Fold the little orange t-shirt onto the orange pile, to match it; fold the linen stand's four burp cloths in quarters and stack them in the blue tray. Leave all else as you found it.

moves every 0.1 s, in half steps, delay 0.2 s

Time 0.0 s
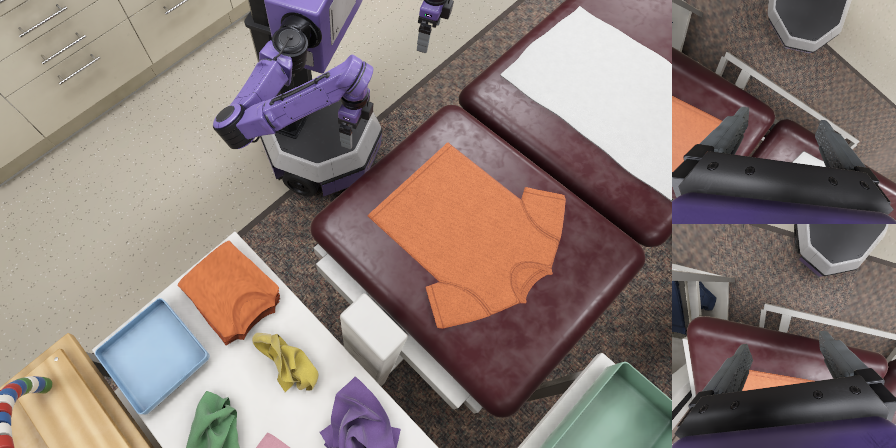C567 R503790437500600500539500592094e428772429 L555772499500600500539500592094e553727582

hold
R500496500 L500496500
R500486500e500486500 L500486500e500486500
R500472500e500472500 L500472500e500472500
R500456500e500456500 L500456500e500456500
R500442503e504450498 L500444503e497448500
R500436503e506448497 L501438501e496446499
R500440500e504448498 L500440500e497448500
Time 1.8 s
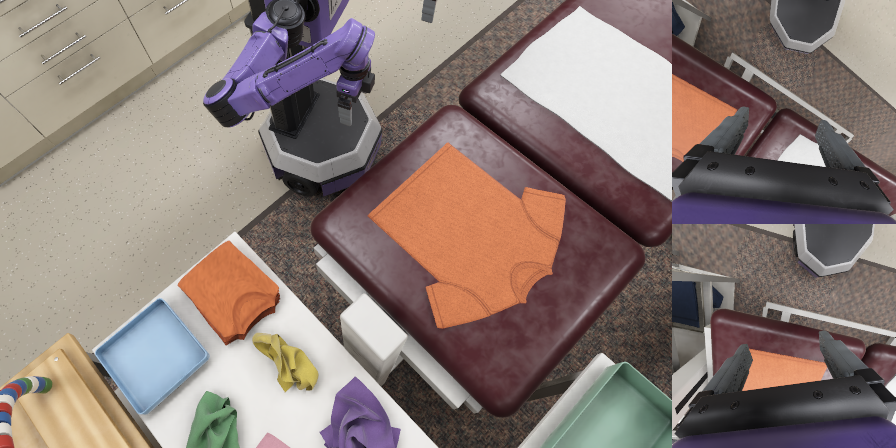C567 R503761437500600500539500592094e429743429 L555743499500600500539500592094e552698582

R500460500e494450503 L501462501e506452503
Re494466503 L500476500
R500490503 L500490500
hold
hold
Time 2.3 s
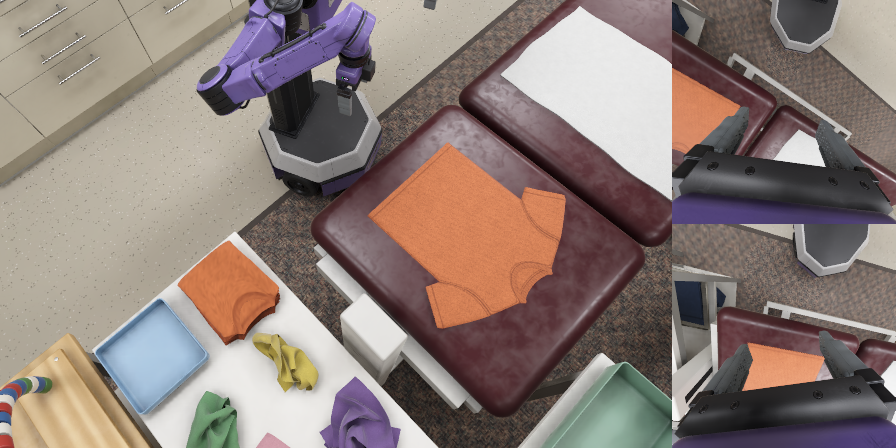C567 R503753437500600500539500592094e428734429 L555734499500600500539500592094e553689582

hold
R500498500
B500500497
B500500491
B500500482
B500500473
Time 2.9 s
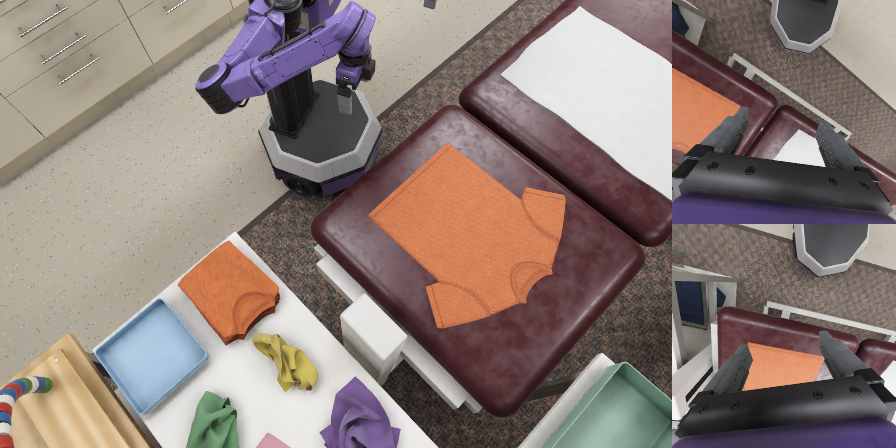C567 R503753437500600500539500592094e427734429 L554734499500600500539500592094e553689582

R497500500 B500500464
R497500500 L499498499 B500500456
B500500449
L499500499 B500500442
R499500499 B500500436
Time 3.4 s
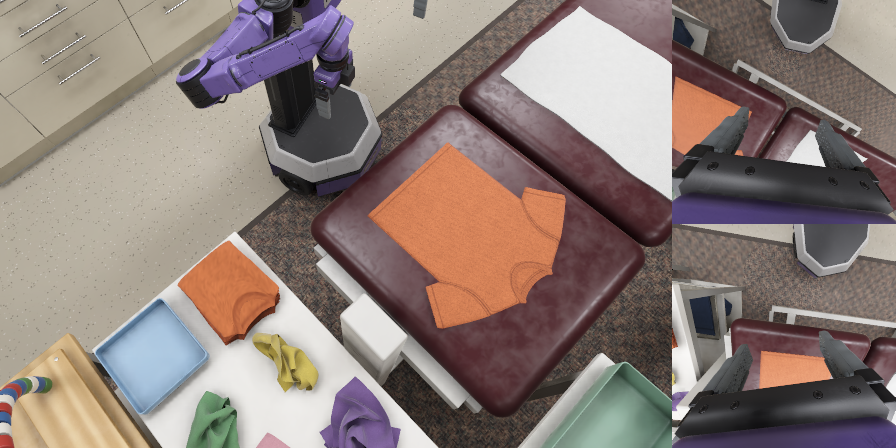C567 R488753433500600500550500587094e409734436 L546734488500600500550500587094e555689569

L497500500 B500500431
R497500500 B500500426
B500500422
B500500419
R499498501 B500500417
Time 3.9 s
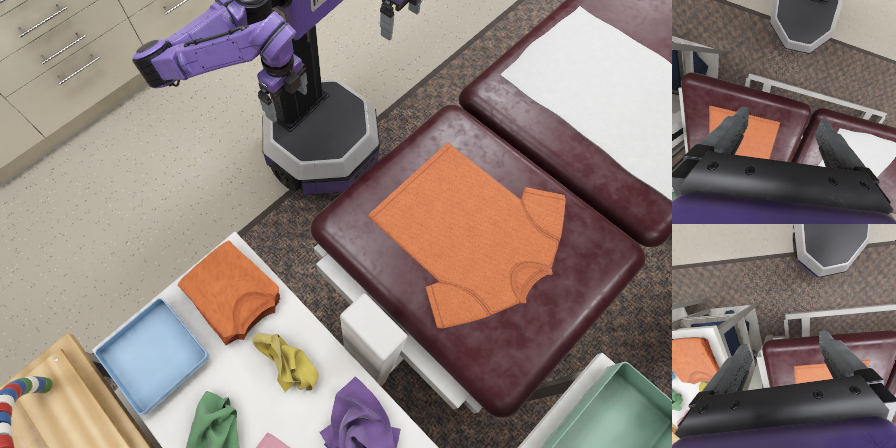C567 R456753432500600500570500571094e380734455 L526734471500600500570500571094e555689546

B500500415
B500500415
B500500415
B500500417
L500500500 B500500419
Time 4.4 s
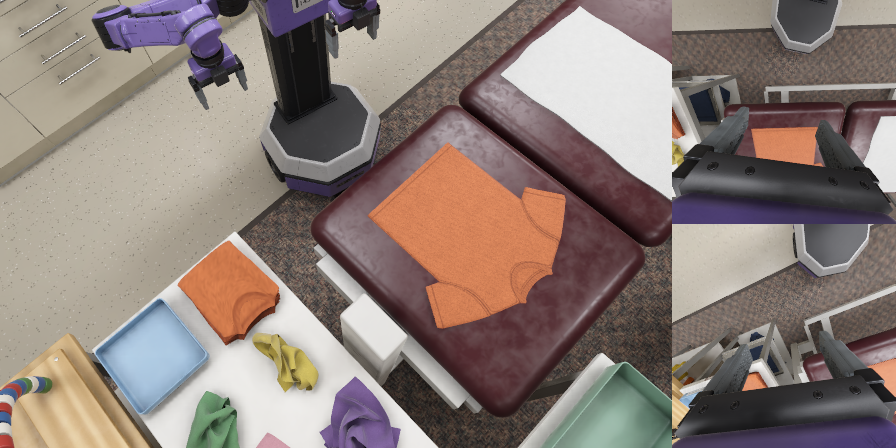C567 R417753441500600500588500547094e352734487 L497734457500600500588500547094e547689520

B500500423
B500500427
B500500432
B500500437
B500500444
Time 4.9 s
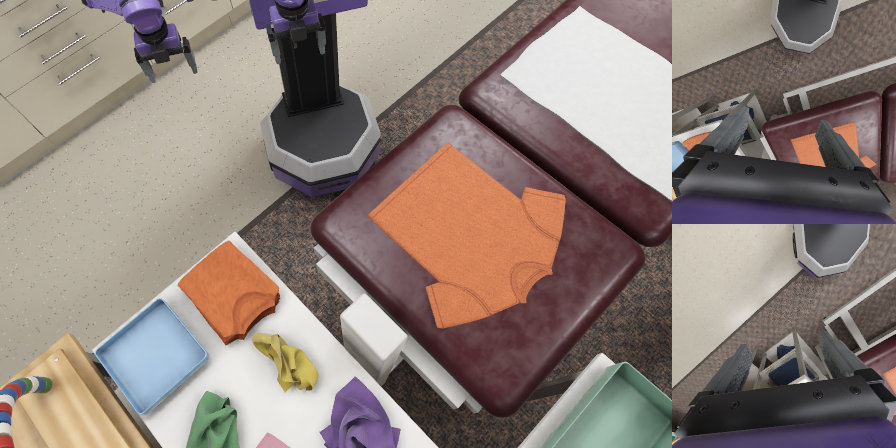C567 R386753460500600500598500520094e337734521 L467734452500600500598500520094e533689499

R501500499 B500500451
L503498500 B500500459
B500500467
B500500475
R503500500 L503500500 B500500483
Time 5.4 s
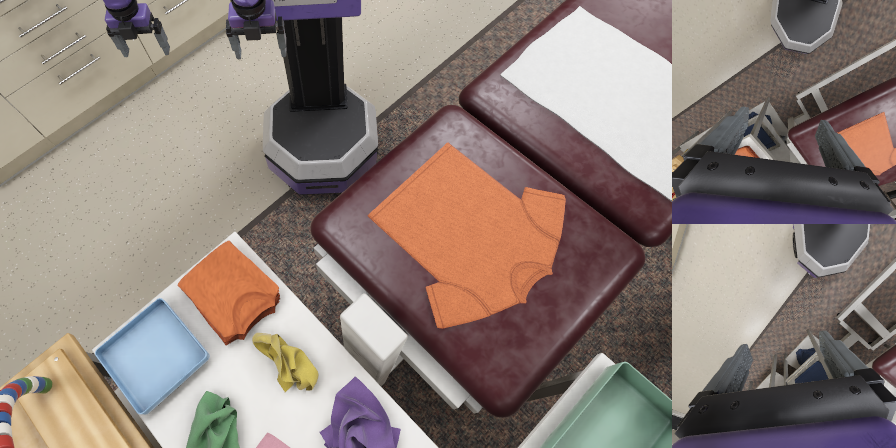C567 R369753476500600500600500501094e333734544 L447734454500600500600500501094e522689489

R504500498 L504500498
B505500501
B515500509
L501502496 B528500516
B539501523
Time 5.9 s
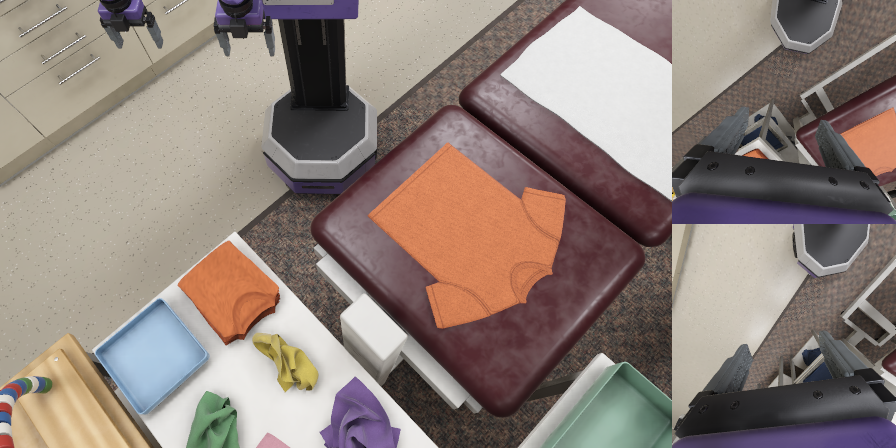C567 R367752479500600499600500498094e332734544 L444734454500600500600500498094e521689485

R501502490 L501504490 B549501528
B557502531
B563502534
R503500497 B566502536
B566502535
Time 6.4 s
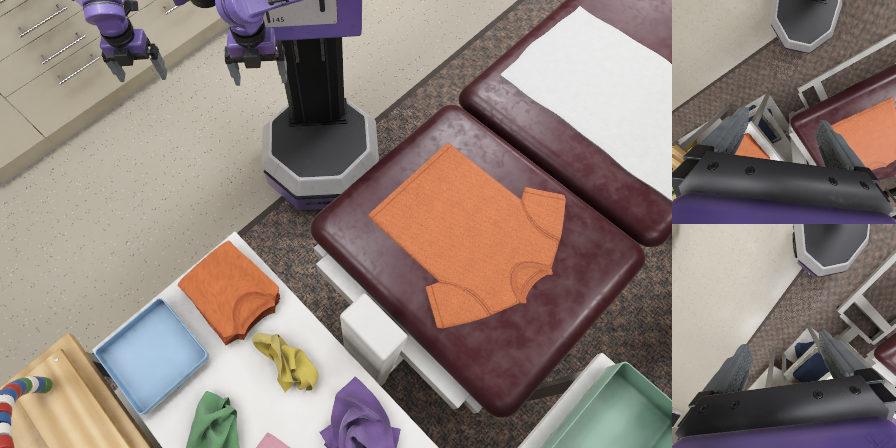C567 R375753445500600500600500507094e335734503 L454734428500600500600500507094e529689464

B563502534
B558502531
B551501527
B541501522
B529501516
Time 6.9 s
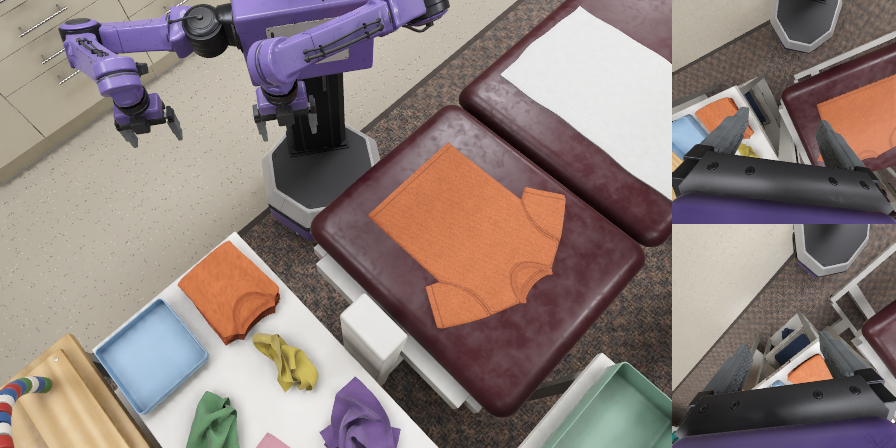C567 R391753401500600500598500519094e344734456 L472734393500600500598500519094e540689440

R496498507 B516500509
hold
hold
hold
hold
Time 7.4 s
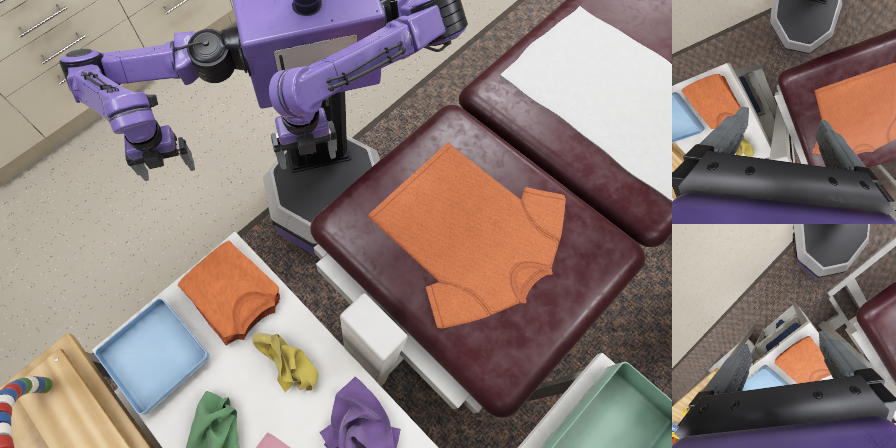C567 R397753388500600500597500523094e347734444 L478734383500600500597500523094e544689435

hold
hold
hold
hold
B500500503
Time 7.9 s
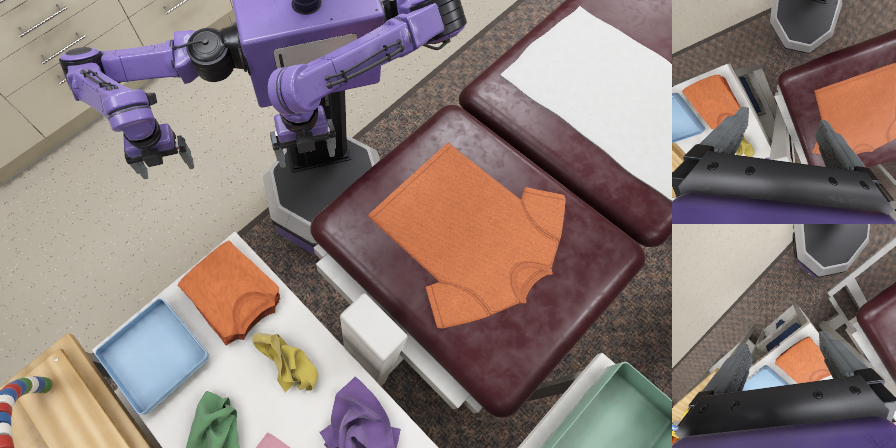C567 R397753388500600500597500523094e347734444 L478734384500600500597500523094e544689435

B501500514
B502500531
R504500498 L504500498 B503500547
B504500559
L506500500 B505500567
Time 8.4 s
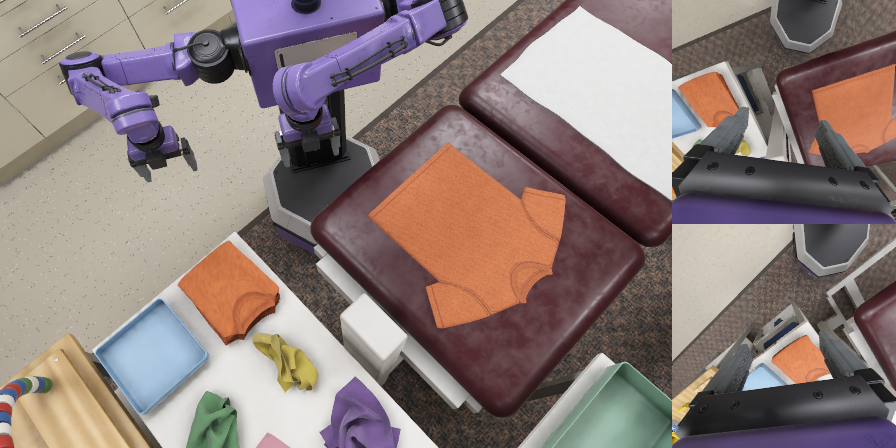C567 R403753383500600500596500529094e351734434 L484734384500600500596500529094e548689440

R503500500 B505500570
L501500501 B504500568
B504500561
B504500549
B503500534
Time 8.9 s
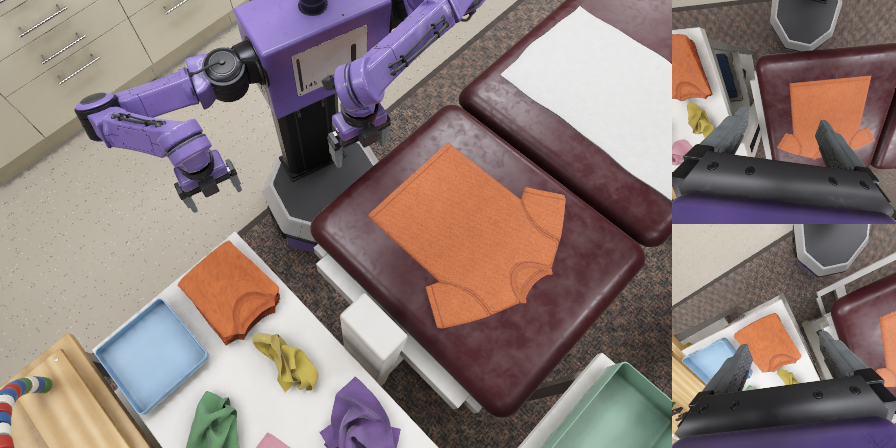C567 R432753367500600500586500551094e369734403 L511734387500600500586500551094e559689457

B501500517
R494500500 L494500500 B506500505
B518500499
B528500499
B528500500
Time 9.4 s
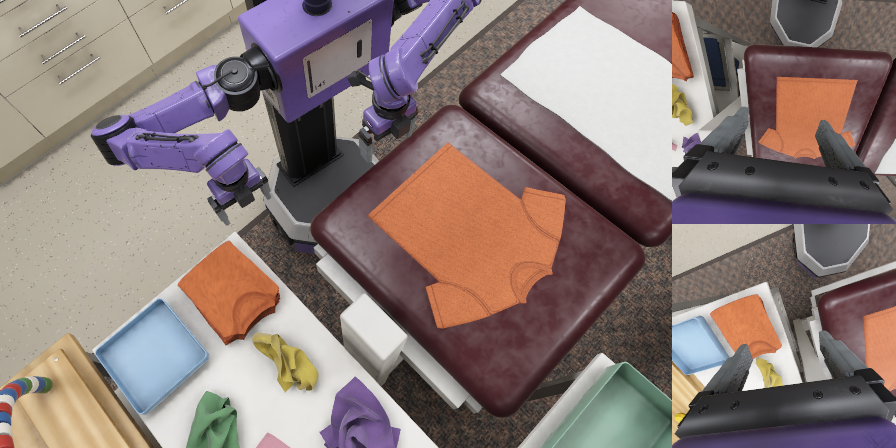C567 R443752363500600500581500558094e376734394 L520734389500600500581500558094e563689459

B517500501
hold
hold
hold
L501500499
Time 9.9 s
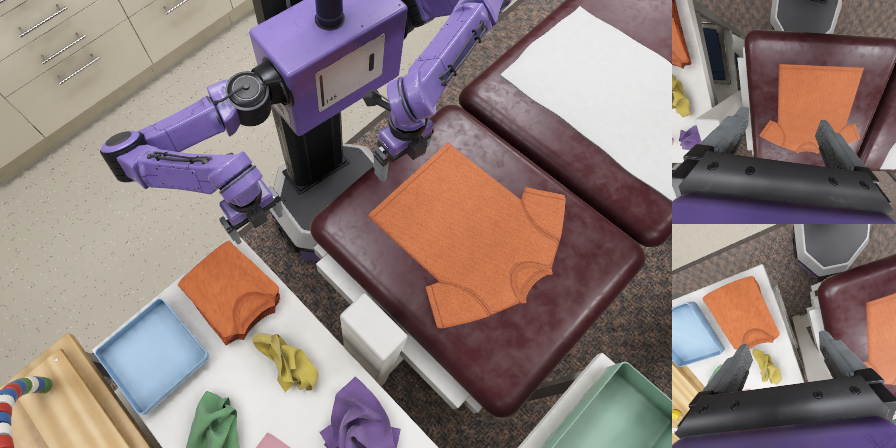C567 R450753354500600500581500558094e381734387 L526735380500600500581500558094e567689453

hold
hold
hold
hold
hold
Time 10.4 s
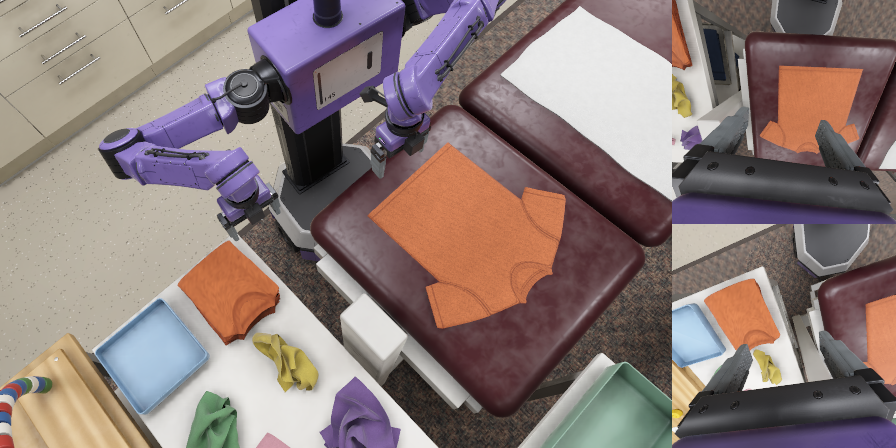C567 R449753354500600500581500558094e381734388 L526734381500600500581500558094e567689453

hold
R520510508500486500496 L514514514500486500496
R539518520500470500492 L528526532500470500492
R553524529500460500500 L539536546500460500500
R559526531500456500497 L545538549500456500497
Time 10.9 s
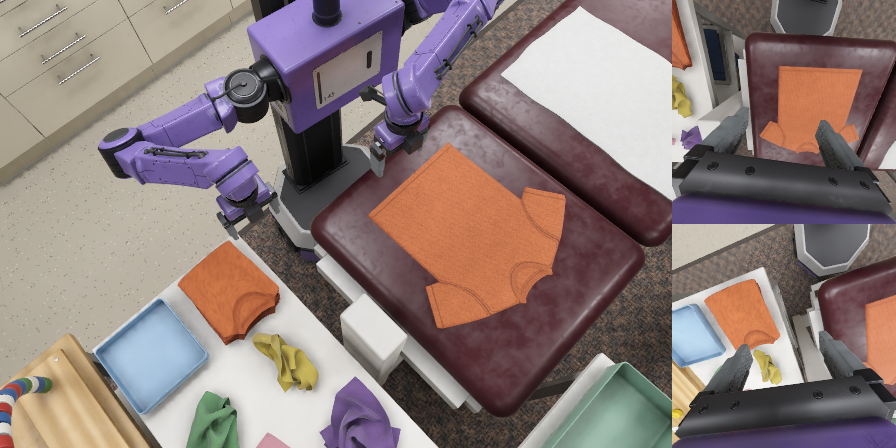C567 R450754355500600500579500561086e382735386 L526735382500600500579500561086e570689455

R559528531500456500500 L545538549500456500500
R557528530500456500496 L541538547500456500496
R556528528500456500500 L541538547500456500500
R557528530500456500496 L541540547501456501496
R557528530500456500500 L543540547501456501500
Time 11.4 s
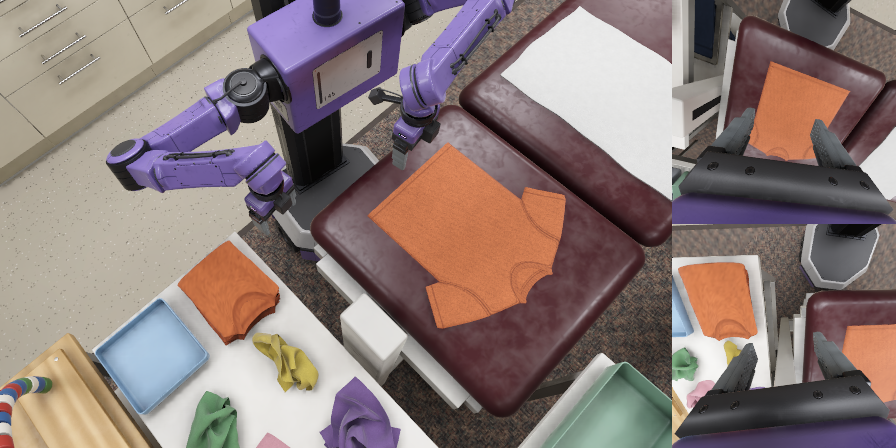C567 R462760362500600500555500583079e388736379 L535744392500600499555500583079e582691464

R557528530501456499496 L543540547501458501496
R557528530501456499500 L542538549501458499500
R557528530501456499497e544504465 L541538547501456499497e523508531
R557528530500456500500 L541538547501456499500e534512549
R557526530499458499496 L542540549500456500496
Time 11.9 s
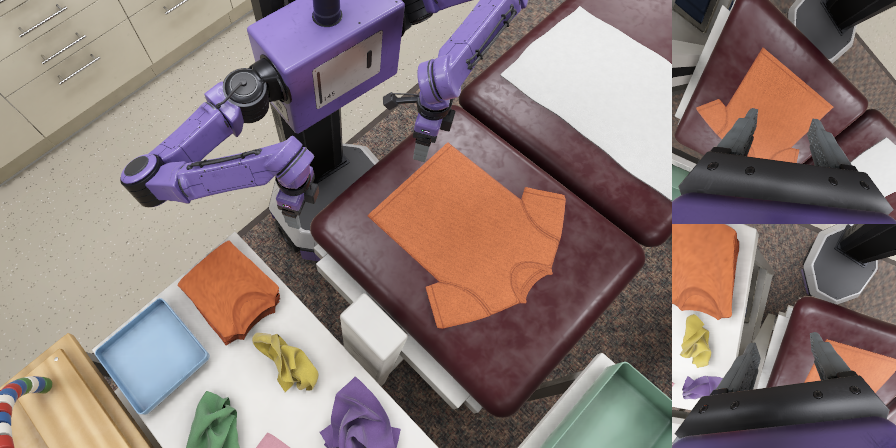C567 R475766368500600500525500597068e397739370 L545752402500600500526500597068e592694473

R557528530500458500500 L542540549500456500500
R557528530500456500496 L543538547500456500496
R557528530501456499500 L542538546501456501500
R559530528500456497494 L539542546500458500494
R563544530500460497500 L533558543500460500500
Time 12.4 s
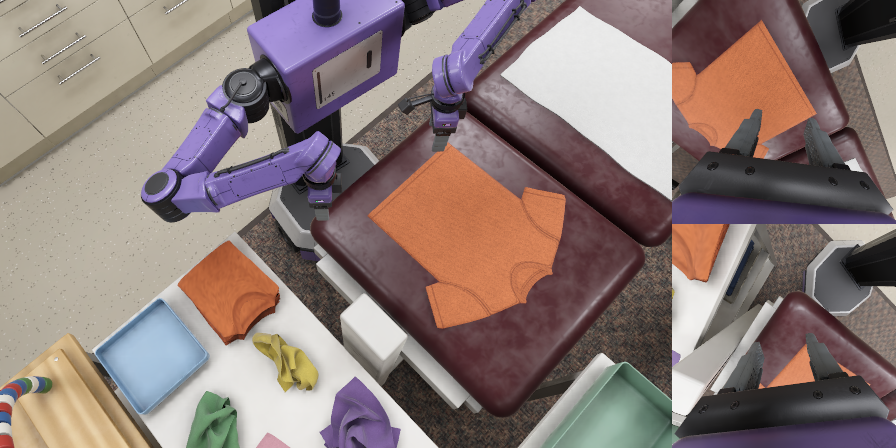C567 R487772374499600500493500600060e409742362 L554761412500600500493500600060e599698484

R569558532500462500494e576550476 L528578538500462500494
R573570537500464500500e582562481 L522592532500464500500
R574574535500466500494e587568490 L519598529500466500494
R574576535499466499500 L518598531500466500500
R573576537499466499494 L518598531500466500494
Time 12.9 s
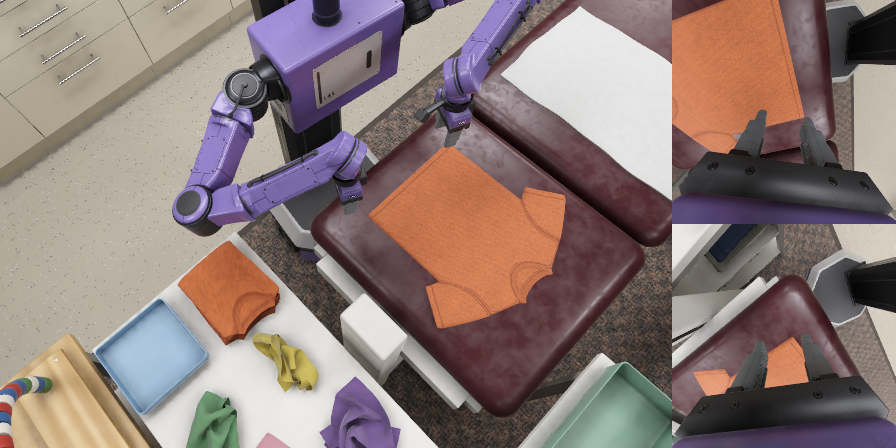C567 R501783381499600500464499593042e426752358 L560776421500600500464500593042e605705490

R574576538500466497500 L519596532500466500500
R576576537500466497494e577574521 L519598532500466500494
R576576537501464499500e576578528 L519598532500464500500
R570572534500466500500e570572534 L516592529500466500500
R549550524499476499500 L510564521500476500500
